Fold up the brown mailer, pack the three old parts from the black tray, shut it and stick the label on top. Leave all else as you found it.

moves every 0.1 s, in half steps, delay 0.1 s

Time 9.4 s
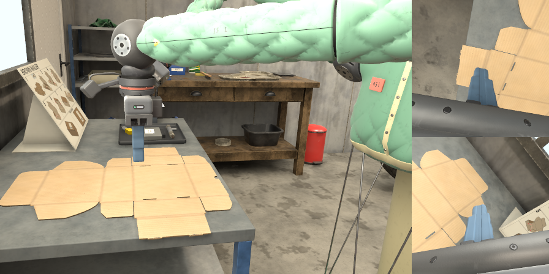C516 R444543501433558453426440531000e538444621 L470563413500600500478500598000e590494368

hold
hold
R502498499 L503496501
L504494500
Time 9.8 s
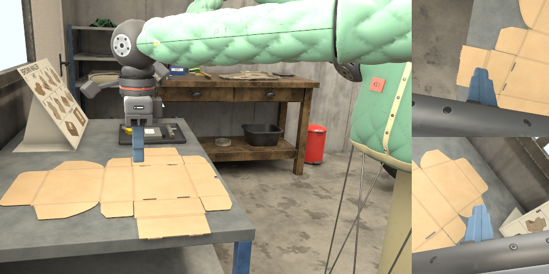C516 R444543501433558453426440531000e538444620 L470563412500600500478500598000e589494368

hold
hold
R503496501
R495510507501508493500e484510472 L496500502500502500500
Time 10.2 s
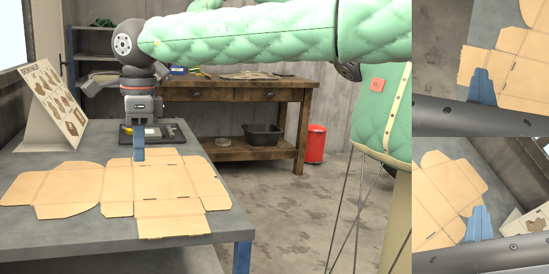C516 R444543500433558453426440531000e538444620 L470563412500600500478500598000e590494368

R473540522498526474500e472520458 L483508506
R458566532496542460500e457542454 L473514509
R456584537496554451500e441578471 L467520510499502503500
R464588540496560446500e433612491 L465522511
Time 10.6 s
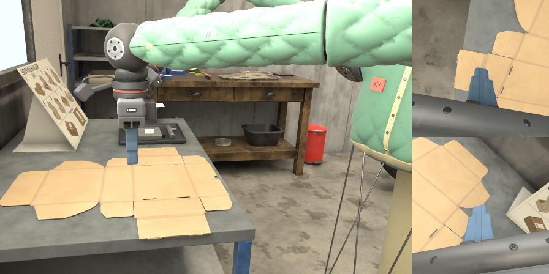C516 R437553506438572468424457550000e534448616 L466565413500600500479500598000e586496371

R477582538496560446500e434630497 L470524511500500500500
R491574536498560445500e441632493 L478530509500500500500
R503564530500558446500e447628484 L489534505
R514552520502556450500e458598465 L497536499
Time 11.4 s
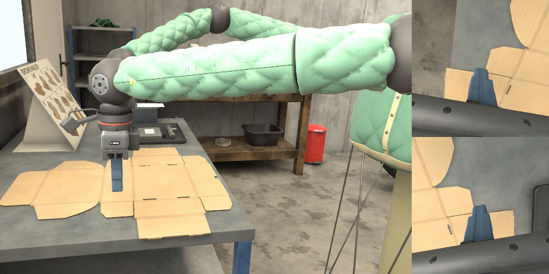C516 R437582516497600500477500597000e516485612 L459582415500600500480500598000e579504377

R504554503501502497500e484540468 L501552502
R503554501 L503556501
R502544499 L504546500
R503534501 L504534498
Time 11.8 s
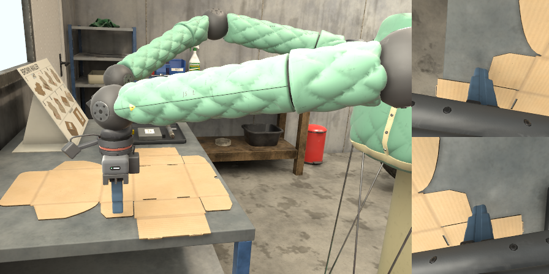C516 R438594516500600500480500598000e514491610 L459594415500600500480500598000e578509377

R503522501 L502522499
R503518501 L503516501
R502510499 L504510500
hold
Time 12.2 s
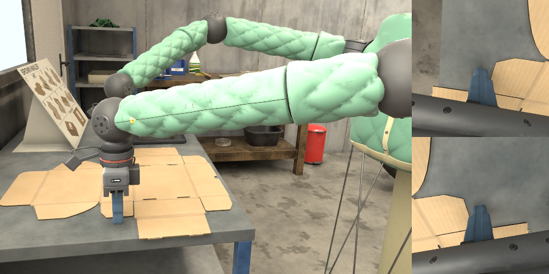C516 R438599517500600500480500598000e513495609 L459599415499600500480500598000e578513378

hold
R505502488 L502504513
R508498480 L501500524
R507494479 L503500523
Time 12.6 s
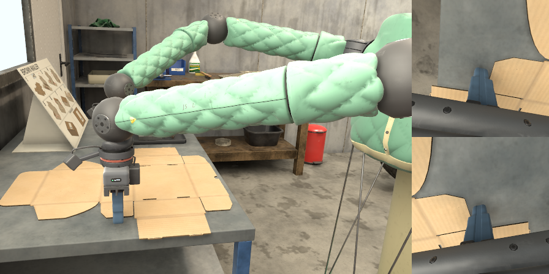C516 R438599515500600500480500598000e513495608 L458599416500600500480500598000e577513378

R505488488e494508474
R505476491493500499500e496508488
R507464488486500498500e499510503
R507456483480500496500 Le481512520
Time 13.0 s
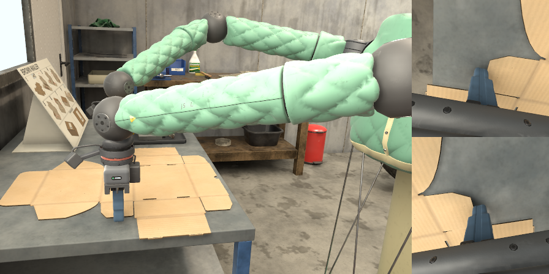C516 R439596514501600498480502598000e513494608 L458599418500600499480501598000e577513379

R509450473475500495500
R511448459478500495500
R515456446486500498500
R520468423
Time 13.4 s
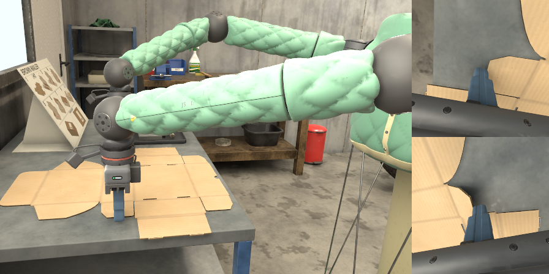C516 R440586508503599483481517597000e514494613 L459599418500600499480501598000e577512379

R523488411e483508421
R523520411502498499500e482518409 L500500504
R520550419504498500500e481540411
R515558444e482542424
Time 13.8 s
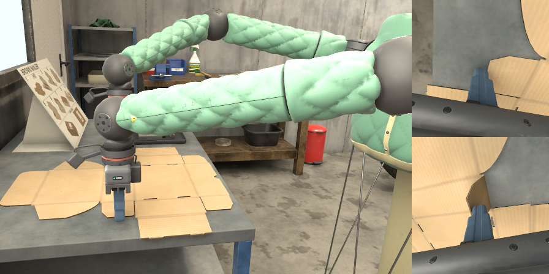C516 R444585490504598483480517596000e512492602 L459599418500600500480500598000e576513379

R509550469503500501500e489538445
R505534488505500502500e492530457
R504520498
R503512501
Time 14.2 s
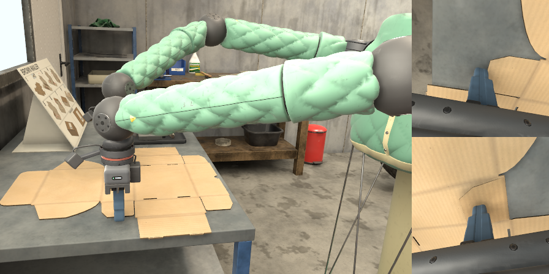C516 R445595484503599486480514597000e510497592 L459599418500600500480500598000e576512379

R501512502
R501508502 L501500506
L500498509
L500496509
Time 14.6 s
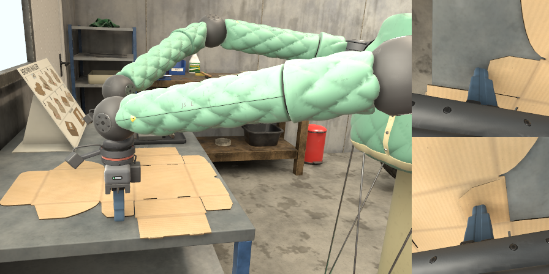C516 R445596484503599486480514597000e510498592 L459599418500600499480500598000e576512379

L500490509
L499478512507500501500
L500466513513500503500
L499456521521500505500
L496450529525502505500
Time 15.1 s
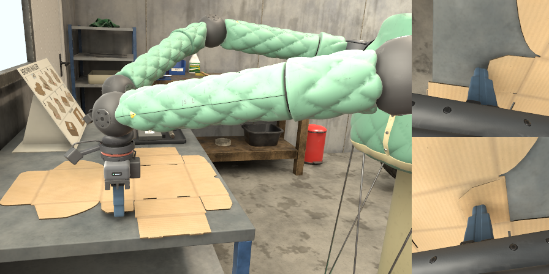C516 R445596484503599486480514597000e510498592 L458595419499600503480497598000e577512378

L494450541520502504500e490510512
L490456556514500502500e479498526
R503508501500500500500 L487468578508500503500
L484482586
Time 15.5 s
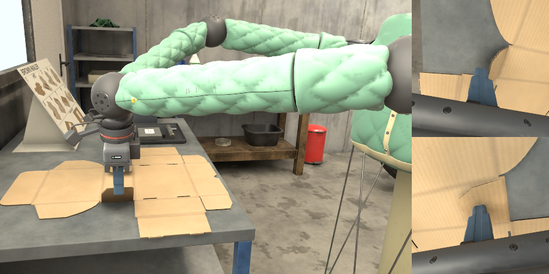C516 R445596484503599486480514597000e510498592 L457585426497598517480482596000e578511377

R503508501 L484506581500500500500
L487530573497500499500e453526559
L491548554496500500500e458528554
L495552531496500500500
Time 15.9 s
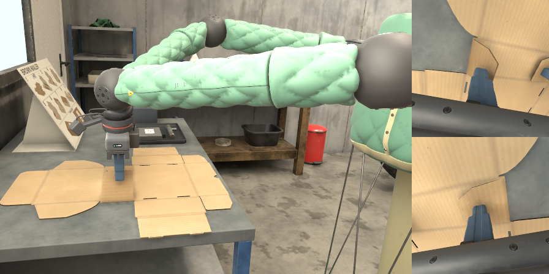C516 R445596484503599486480514597000e510498592 L453587444496598517481482596000e572512385

L500538513496500500500
L502520504496500500500
L503514501
R503504501 L504508498
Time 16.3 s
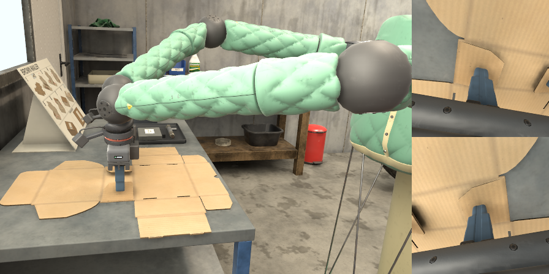C516 R445596484503599486480514597000e510499592 L452596448497599514480486597000e568515390

R503480505e497500486 L504480494
R500452513 L505452484
R497422530503500501500 L511422468497500499500
R500412549505500502500 L520412454495500498500
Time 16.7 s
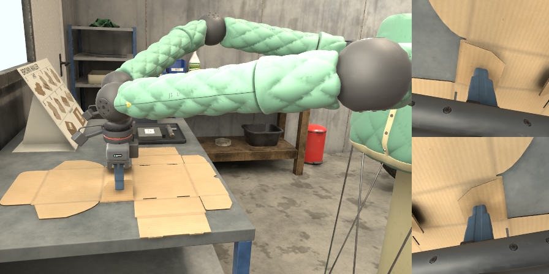C516 R444592485503599486480514597000e511495593 L452592447497599514480486597000e569512388

R519426560505500502500e511468532 L540426451495500498500e519470475
R542454566507500501500 L565454455495500498500e532478462
R563482565507500501500 L584482463493500499500e543484452
R578504558507500501500 L596506477495500498500e545498451
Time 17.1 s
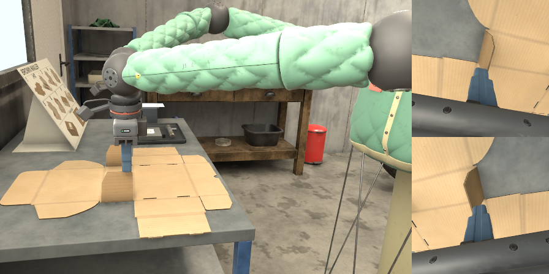C516 R448578498502600490480510597000e515484606 L461578437498600509480490598000e578503379

R586512556 L602512481495500498500e549502449
R587510555504500500500 L602512481495500498500e551504450
R588510557506500499500 L603510483496500497500e549502456
R586512558507500501500e511532559 L603512483496500497500e549502460
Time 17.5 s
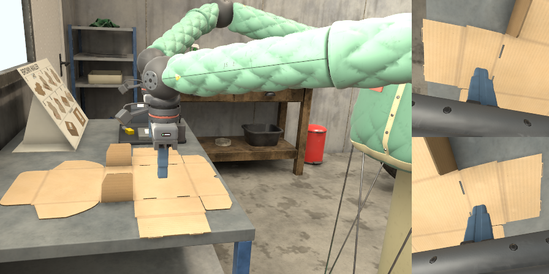C516 R466580511501600494480506598000e520479621 L482580432498600505480495598000e591500365

R586514558 L602514481495500498500e553508458
R584518557504500500500 L598518483495500498500e550510462
R571530545506500499500 L583530488496500497500e534514474
R555546535e498544523 L565546488e521522483
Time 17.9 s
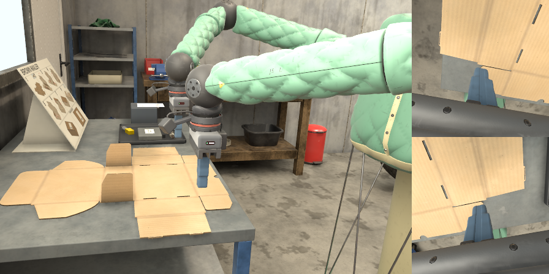C516 R485583523500600498480502598000e525482636 L504583428499600501480499598000e606499355

R527546518e489564514 L534550492499500498500
R507538505e486550498 L508538498
R501522502e488528488 L501520502
R503506501 L503504501
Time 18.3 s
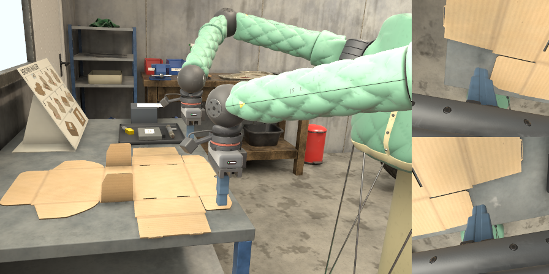C516 R492592528500600500480500598000e525490641 L513593426500600500480500598000e609502352

hold
hold
hold
hold
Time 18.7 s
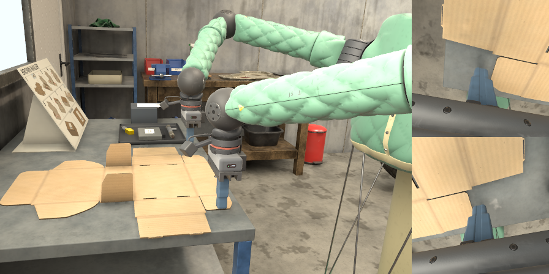C516 R492593528500600500480500598000e525491641 L513593426500600500480500598000e609502351

R501514502 L502514508
R502526504501500502500 L504526516
R501524502 L502524513
R502512499 L501514506
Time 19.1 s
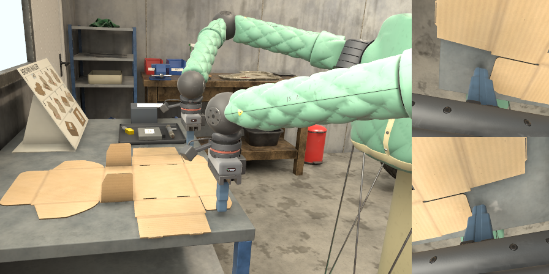C516 R492597528500600500480500598000e525493641 L513597428500600500480500598000e608504352

R506504490 L500506509500498500500
R507500483 L501502515
R504496485 L500502513500500500500
R503490492
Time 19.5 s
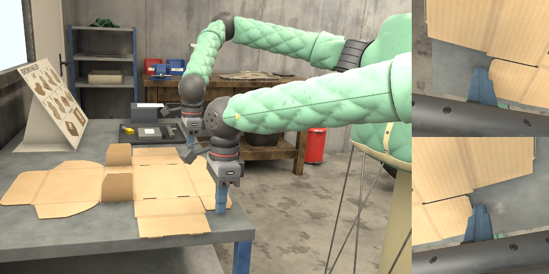C516 R492599526499600500480499598000e524494639 L513599430500600500479500598000e606505353

R503478492493500499500 L501502506
R504468489486500498500e505500511
R505458484478500495500
R507452474475498495500
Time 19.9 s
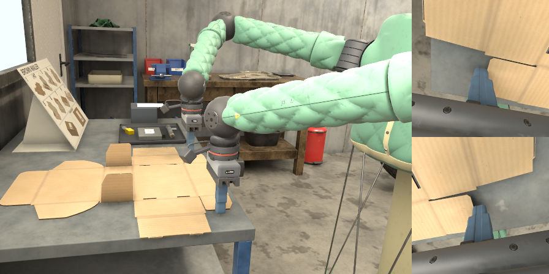C516 R492595525500600497480503598000e525493641 L513599430500600499480501598000e606505353

R512450461480498496500
R515456446486500498500
R519470426e474496448
R519486412e465490419
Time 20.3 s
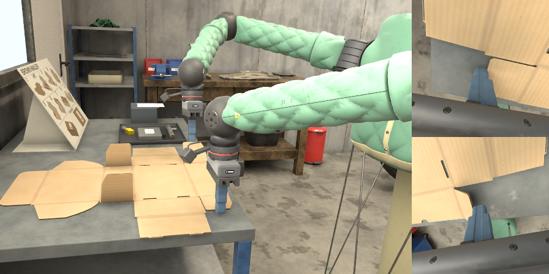C516 R494585518503599483480517596000e526493643 L513599430500600499480501598000e606505354

R519508417500500500500e462498409
R518530429503500501500e464512413
R515546448503500501500e468522427
R510552471503500501500
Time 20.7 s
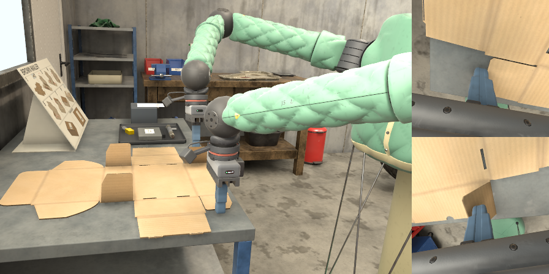C516 R498587500503599483480517596000e519491627 L513599430500600500480501598000e606505354

R504536489503500501500
R502522499503500501500
R501514502503500501500
R501512502
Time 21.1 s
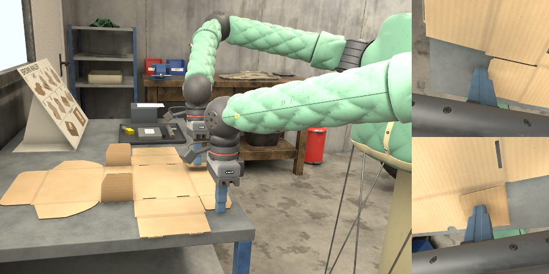C516 R499596496503599486480514597000e516494620 L513599430500600499480501598000e606505354

L499502507
R501510502 L500502509
L500498509
L500492509
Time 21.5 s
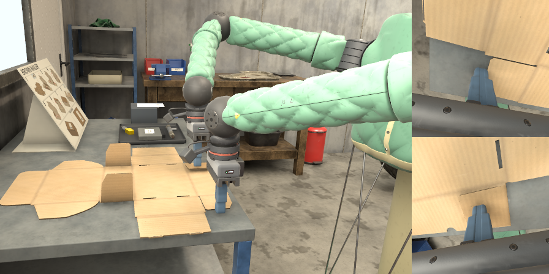C516 R499596496503599487480513597000e516495619 L513599430500600499480501598000e605505354

L499480512507500501500
L498466514514500502500
R503510501 L499458521521500505500
L496452529525500505500e515506490
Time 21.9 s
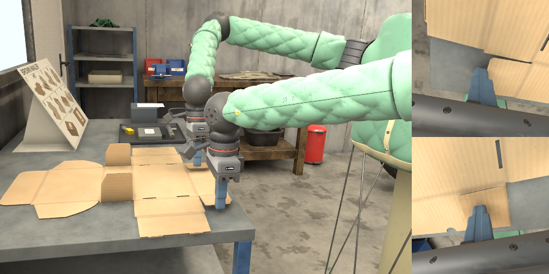C516 R499596496503599487480513597000e516494619 L512595431500600503479497598000e607505353

L493452544521502505500
L489454559515502504500
L486470576
L483492587503500501500e441502538
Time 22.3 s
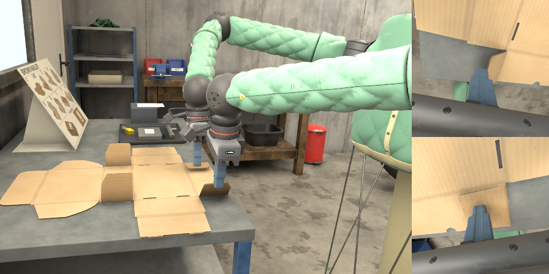C516 R499596496502599487480513597000e516495620 L511584438497598517480483596000e609504352

L483514587498500501500e432504547
L486530576e434512548
L493546553497500499500
L495550531496500500500
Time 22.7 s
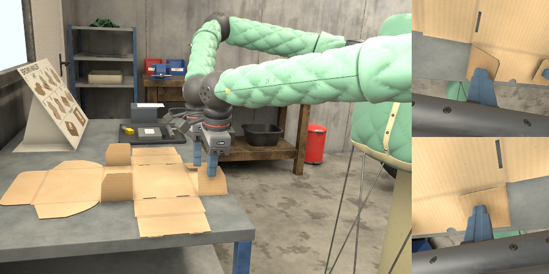C516 R499596496503599486480514597000e516495620 L507587456497599517480483596000e597504360

L498538514496500500500
L500520504496500500500
L503514501
R503504501 L504508498
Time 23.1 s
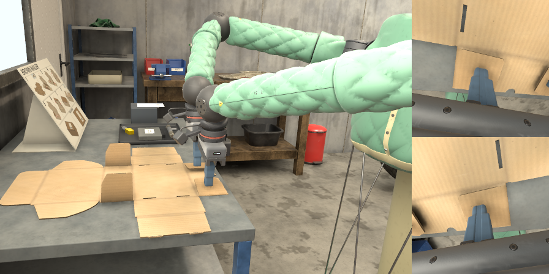C516 R499596496503599487480514597000e516495620 L506596460497599513480486597000e591507364

R502480508e500494496 L505478491
R500448518e508478512 L506444481
R494414537503500501500e518466531 L512412461496500500500
R486406549505500502540e520468537 L518404446493500504540e538454477
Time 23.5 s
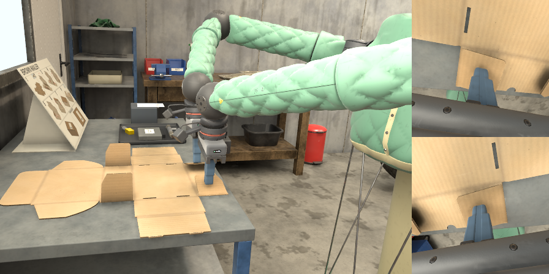C516 R498592498503599487480514597000e517491622 L506592458497599513480486597000e593505363

R453426536508500498540e507484510 L524432459490498521540
R419456513509500491540e489500468 L525470479485498537539
R399484490510500488539e474514435 L521500494484498544500
R390498476510500488500e468524418 L519508502485498547500
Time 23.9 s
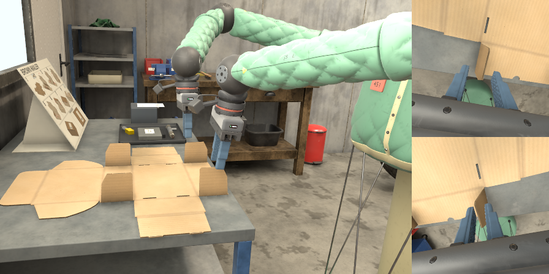C516 R488576505505600492480509598027e520486626 L511577450482598505481492598045e604495356

R388500473508498489500e466534408 L523510506485498547500
R391496474508498489500e469532401 L527506509484498548500
R393496477508500489500e469540393 L527506509485498550500
R399496476508500489500e475540385 L524506508486498549500
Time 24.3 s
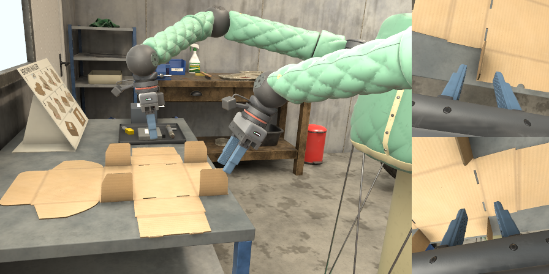C516 R463576500515599498480505598045e514490609 L515580451448585494481496598045e609496353

R402498477507500492500 L521508507485498547500
R413500478508500494500 L519506506486498540500
R432500484506500495500 L514502506491498531500
R455500491503498496500 L510500506494498523500
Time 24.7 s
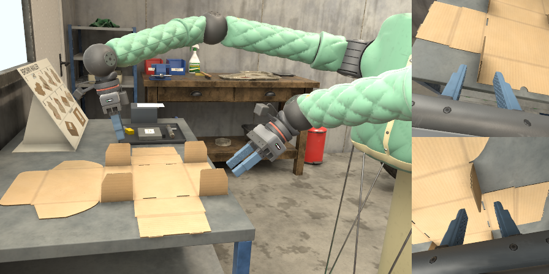C516 R441576495523597504480501598045e510497588 L520582452423562485480499598045e609506351

R479496499 L507498505
R496496502
hold
hold
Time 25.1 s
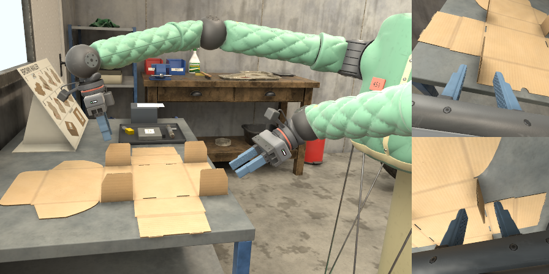C516 R435576493525597505479500598045e509500581 L521582453417553483479500598045e608510352

hold
hold
R502498504
L502498504
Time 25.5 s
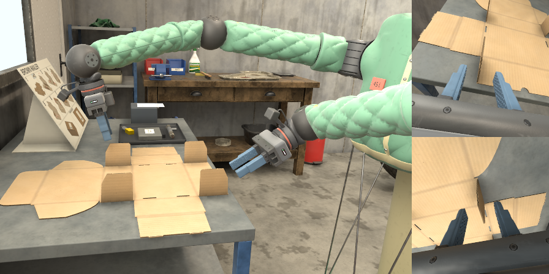C516 R435576493525597505479500598045e509500580 L521582452417554483479500598045e608510351

L502498504
R502498504
hold
hold
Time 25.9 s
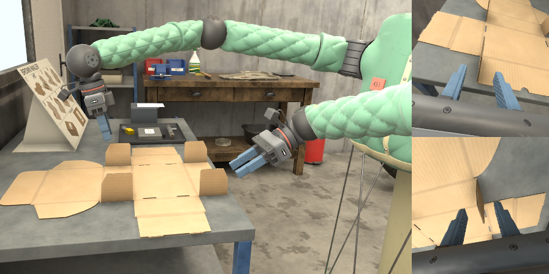C516 R435576493525597505479500598045e509500581 L521582453417554483479500598045e608510352

R503516501e497522468 L484508499e487506506
R505536502e496532469 L465518497e482512509
R510546506e497538479 L455522495e477514512
R512544510500502500460e495538485 L457522494498500501460e478516513
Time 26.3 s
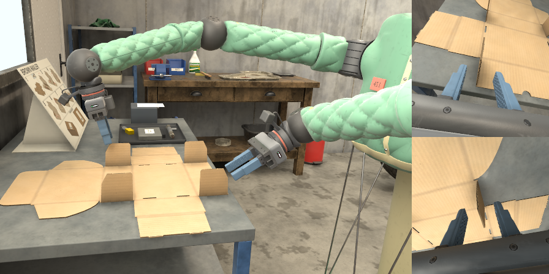C516 R435580493525597506479500598045e509501580 L517584452417554483479500598045e606511353

R512536510500502500460 L465518497499500503460e481514512
R511526508500500500460 L476514501501500502463
R506510504500500500470 L489506501
hold
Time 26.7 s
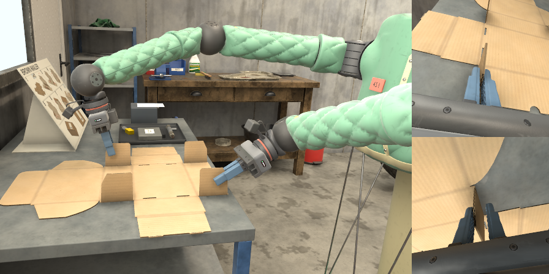C516 R437589495525597506480500598009e509505582 L509589451417553482479500598003e603513355

R503498501
hold
hold
hold
R503498501498498501506 L497498499502500486506
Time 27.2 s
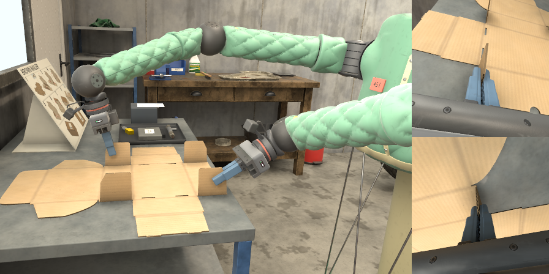C516 R437589495525597506480499598002e509505582 L509589451417553483479500598002e603513355

R503496501497498504500 L492494497506500471500
R505494502497500508500 L486490498507500461500e488450512
R507492501497500513500 L483488497509500455500e483442520
R510490502495498516500 L480484496512498452500
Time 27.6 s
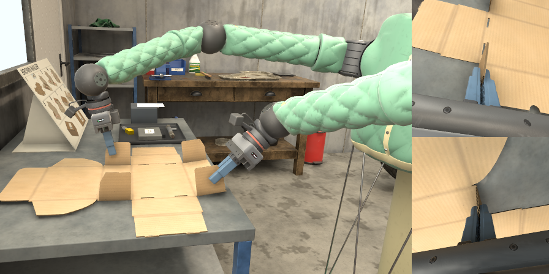C516 R437589495520598505480499598003e509504584 L507588450431571485480501598003e603506356

R513488505494498519500 L479486497512498452500
R515488504493498521500 L478488500510498453500
R515488504494500523500 L477490498512498452500
R517488503493500526500e505482524 L475494499512498452500e457498535
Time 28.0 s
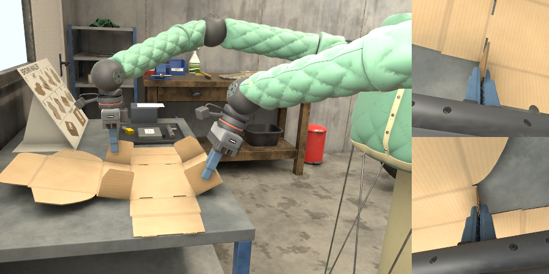C516 R439587495503600502480499598003e510498593 L502586449463593491480501598003e599495360

R519486502491498527500e507478528 L474496497511498454500e451508540
R521486503491496531500 L475500499511498454506e445524543
R524488504491498531500 L477502498511498454500e441534547
R526488503492498533500 L479506497512498452500e440540550
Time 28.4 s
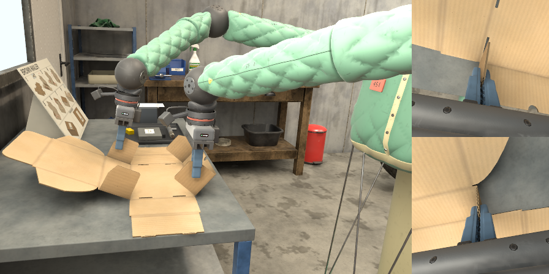C516 R442585496479598497480499598003e513489602 L497585448500600499480501598003e591495367

R526488503492498533500 L477510498510498457500
R526490503490498534500 L474516497506498472500
R526492503490496534500e502514526 L471522496
R528494502492496533500e497536530 L474526497499498507500
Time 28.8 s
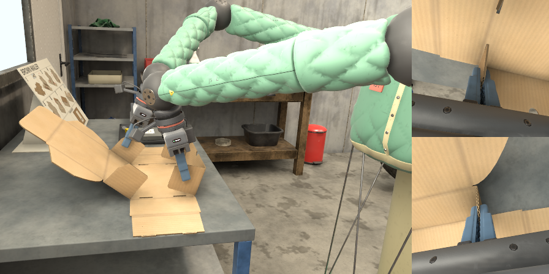C516 R446583497454588491481499598003e516483609 L491587447527596505480500598003e580501376

R528496502492498533500 L477526498496500515500
R528498502490496534500 L483522497496500520500
R530500501491496536500 L487518497496498520500
R534504501493498526500 L493512499498498519500
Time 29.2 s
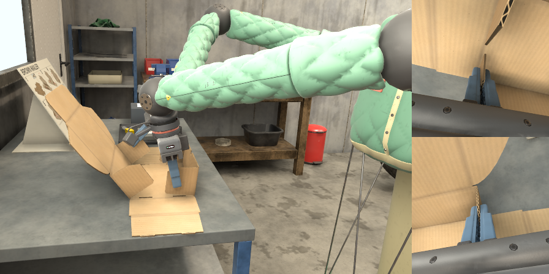C516 R450582499431572486480500598003e517487616 L487591446518598503480501598004e579503377

R536510500497498513500e494524496 L496506502497498517500
R536518500499496503500e495516494
R537524502499496498506
R531526500499496498500
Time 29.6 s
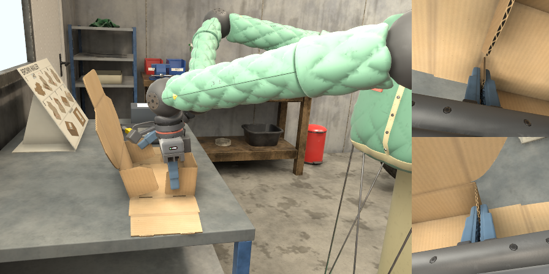C516 R456584500424563486481500598003e516491619 L486592446510600501480501598004e581502375

R524524499499496503500
R514516497497496508500
R504506496497496513500
R502504495496496511500
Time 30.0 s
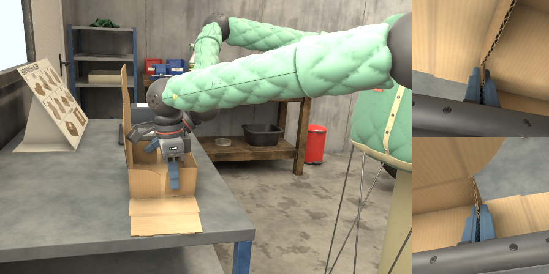C516 R460587500421560484481500598003e516495620 L486592446510600502480500598003e581503375

hold
R503504496
hold
L503502501501500502527
R503504496499496507500 L501500502
L501494502500500500500
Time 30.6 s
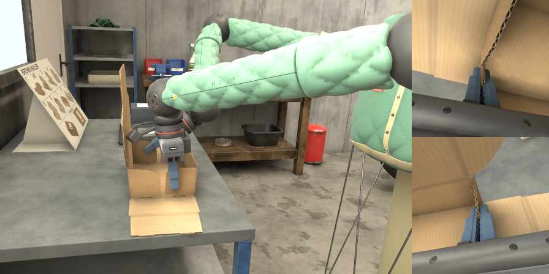C516 R460587500420558484481501598003e516496620 L486592446510600502480500598003e581503375

L500468500e492490511
L498438496e497476508
L497422479499500503500e506474499
L497426457498498505500e516480488
